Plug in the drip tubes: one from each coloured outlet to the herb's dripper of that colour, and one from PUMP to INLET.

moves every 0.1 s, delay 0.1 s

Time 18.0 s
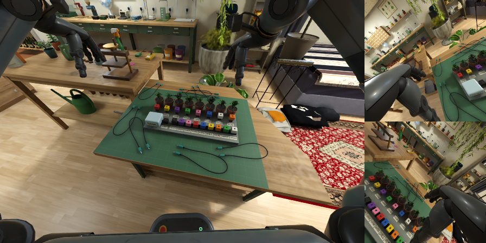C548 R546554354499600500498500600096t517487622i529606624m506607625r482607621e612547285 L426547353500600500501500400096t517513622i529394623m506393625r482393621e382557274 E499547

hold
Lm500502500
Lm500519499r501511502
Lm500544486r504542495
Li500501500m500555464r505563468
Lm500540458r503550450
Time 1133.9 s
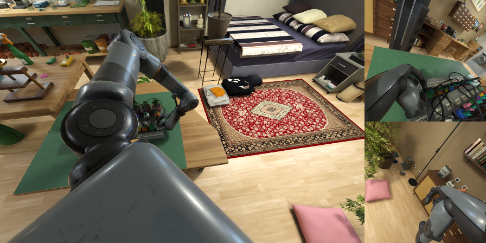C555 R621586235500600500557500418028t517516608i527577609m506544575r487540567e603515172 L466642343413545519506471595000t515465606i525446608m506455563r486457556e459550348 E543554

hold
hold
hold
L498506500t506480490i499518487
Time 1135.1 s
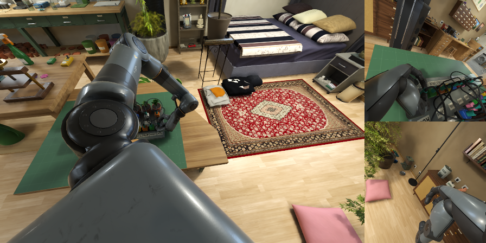C555 R621587235500600500557500418028t517516608i527577609m506544575r487540567e603515172 L465645344413545519506471595000t516466606i525446608m506455563r486457556e460552349 E543554

L499503500t501494498i499505497
L499500500t500501500i500499500
Lt500501500
L499500501t500501500i500498500
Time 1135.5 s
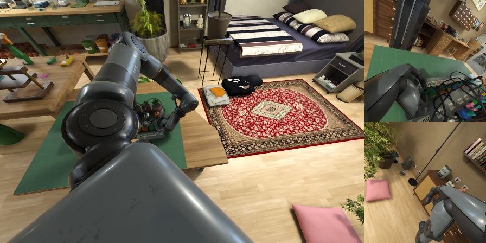C555 R621586235500600500557500418028t517516608i527577609m506544575r487540567e603515172 L466644343413545519506471595002t515468606i525444608m506455563r486457556e459551348 E543554

L500500500t500502500i500498500
L501499500t501506502i501493500m500500502r500501502
L504498499t501513501i501485500m500501505r500501505
L508497499t502513501i502484501m500502507r500503506
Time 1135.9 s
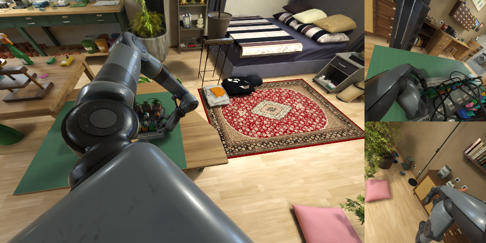C555 R621586235500600500557500418028t517516608i527577609m506544575r487540567e603515172 L466644343413545519506471595012t516475607i526436608m506455566r487458558e460551348 E543554

L513493497t501508500i501490501m500501507r500502506
L518489496t501502500m500500506r500501505
L523483495r500500504
L528478495t500499500
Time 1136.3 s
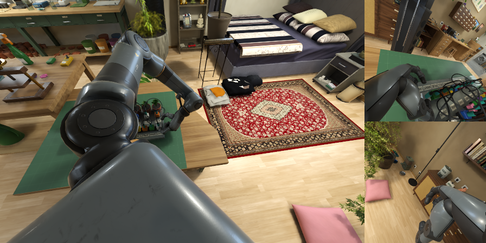C555 R621586235500600500557500418028t517516608i527577609m506544575r487540567e603515172 L474639341413545519506471595024t517482607i526426609m506456574r487460565e463550348 E543554

L531472494m500500501
L530468494e512486500
Re500500500 L527466494e510484499
L523468495
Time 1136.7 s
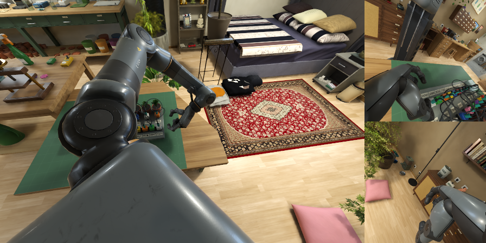C555 R621587235500600500557500418028t517516608i527577609m506544575r487540567e603515172 L487626339413545519506470595023t517481607i526426609m506456575r487460566e467545348 E543554

L518473496
L512480498500499500500
L506491499
L502497500
